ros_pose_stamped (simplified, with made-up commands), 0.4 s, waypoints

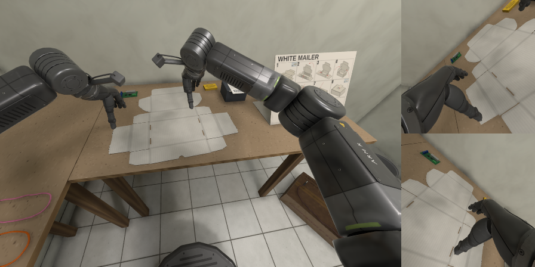R 652 -60 934, -4 0 -100, 100 3 -4, 96, tips 15 -12 123, 21 106 124, 4 106 125, -13 107 122, -28 104 102. L 606 201 913, -4 0 -100, -100 5 4, 96, tips 15 12 123, 21 -106 124, 4 -106 125, -13 -107 122, -28 -104 102. Base. Head -10 38. Camera 165 -14 1258, 66 -13 -74, -17 -99 3
right_pose: {position: {x: 0.6523, y: -0.0598, z: 0.9343}, orientation: {x: -0.696, y: -0.718, z: 0.014, w: 0.013}}
right_gripper: {position: 0.0960}
right_thumb: {thumb_x: 0.0150, thumb_y: -0.0121, thumb_z: 0.1231}
right_index: {index_x: 0.0211, index_y: 0.1056, index_z: 0.1242}
right_middle: {middle_x: 0.0040, middle_y: 0.1063, middle_z: 0.1253}
right_ring: {ring_x: -0.0125, ring_y: 0.1067, ring_z: 0.1216}
right_little: {little_x: -0.0281, little_y: 0.1044, little_z: 0.1022}
left_pose: {position: {x: 0.6064, y: 0.2014, z: 0.9127}, orientation: {x: 0.689, y: -0.725, z: -0.012, w: 0.016}}
left_gripper: {position: 0.0960}
left_thumb: {thumb_x: 0.0150, thumb_y: 0.0120, thumb_z: 0.1231}
left_index: {index_x: 0.0211, index_y: -0.1057, index_z: 0.1242}
left_middle: {middle_x: 0.0040, middle_y: -0.1062, middle_z: 0.1253}
left_ring: {ring_x: -0.0125, ring_y: -0.1069, ring_z: 0.1215}
left_little: {little_x: -0.0282, little_y: -0.1044, little_z: 0.1022}
base: {forward: 0.0000, left: 0.0000, turn_left: 0.000}
head: {pan: -0.170, tilt: 0.659}

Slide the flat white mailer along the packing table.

right_pose: {position: {x: 0.7242, y: -0.1253, z: 0.8530}, orientation: {x: -0.685, y: -0.728, z: 0.023, w: 0.023}}
right_thumb: {thumb_x: 0.0149, thumb_y: -0.0120, thumb_z: 0.1231}
left_pose: {position: {x: 0.7004, y: 0.1697, z: 0.8462}, orientation: {x: 0.724, y: -0.689, z: -0.021, w: 0.023}}
base: {forward: -0.0001, left: -0.0001, turn_left: 0.000}
head: {pan: -0.169, tilt: 0.659}
